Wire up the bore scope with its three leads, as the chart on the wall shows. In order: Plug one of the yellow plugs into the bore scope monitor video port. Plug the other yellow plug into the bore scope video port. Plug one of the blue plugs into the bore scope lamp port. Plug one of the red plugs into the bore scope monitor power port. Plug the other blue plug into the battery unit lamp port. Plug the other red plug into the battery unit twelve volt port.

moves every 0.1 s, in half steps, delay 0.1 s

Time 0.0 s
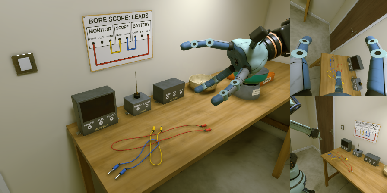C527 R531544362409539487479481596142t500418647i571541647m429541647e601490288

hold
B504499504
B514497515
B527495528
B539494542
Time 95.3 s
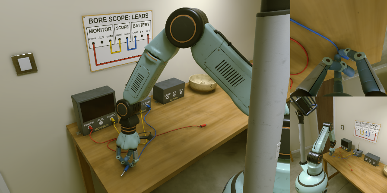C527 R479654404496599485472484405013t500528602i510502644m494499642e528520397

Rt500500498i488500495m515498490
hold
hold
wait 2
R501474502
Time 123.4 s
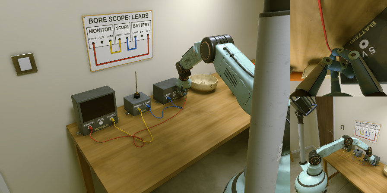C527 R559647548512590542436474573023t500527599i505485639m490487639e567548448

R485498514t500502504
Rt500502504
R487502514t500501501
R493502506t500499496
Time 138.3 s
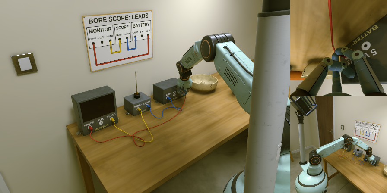C527 R560646547512591540433478570017t500528599i510493642m495492640e567546447

R493500510
R489500513
R486500516
R486502516
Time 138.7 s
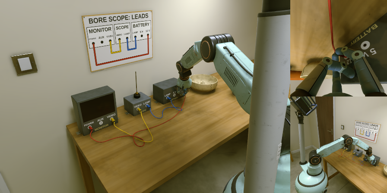C527 R559646547512591540433478570017t500528600i510493643m495493640e567547447

R486502518
hold
R488502516t500499496
Rt500498498
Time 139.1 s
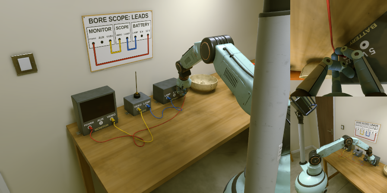C527 R559646548512591540433478570018t500527600i511492642m495491639e567548448

Rt500497499
Rt500499498
Rt500501501
R495500504t500503502
R500500494
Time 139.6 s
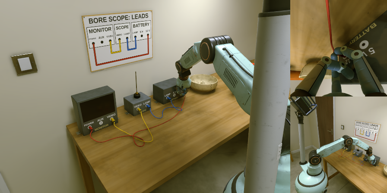C527 R559646548512591540433478570018t500525597i511490641m495489639e567549448

R506500486
R508498483
R505500488t500501503i490503497m514502493
R503500495t500500501i490499495m515497490
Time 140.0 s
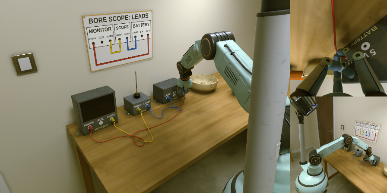C527 R560646545512590541433477570012t500528600i509501645m494499643e567544446

Rt500500499i490496495
hold
Rt500500499i507504499m493504501
Rt500500501m493505500
Ri507505499m493505499
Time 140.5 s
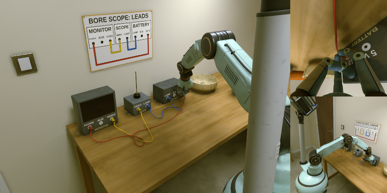C527 R560646545512590541433477570014t500528599i510503645m493501643e568544446

Rt500500502i508505500m491506501
Ri507506502m493505503
Rt500500502i504504503m496504504
Rm499502503
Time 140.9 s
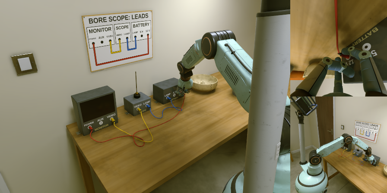C527 R560646545512590541433477570028t500528601i519509644m484507644e568543446

Rt500500498m501501501
hold
hold
R509480487
R521460471
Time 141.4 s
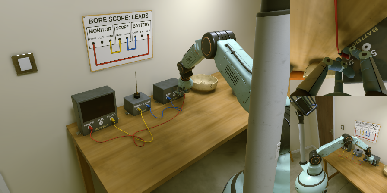C527 R561646544512590541433477570031t500528600i520511647m483510647e568543446

R533442455t500500501
R541434445t500500502
R544428440
R544430440
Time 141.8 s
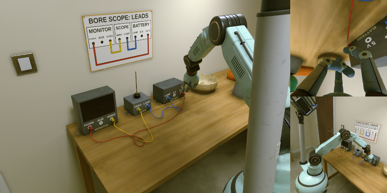C527 R569630533511590542432476570031t500528602i520511647m483510646e572524435

R544430440498500501500t500500501
R540434443
R535446453
R526460466
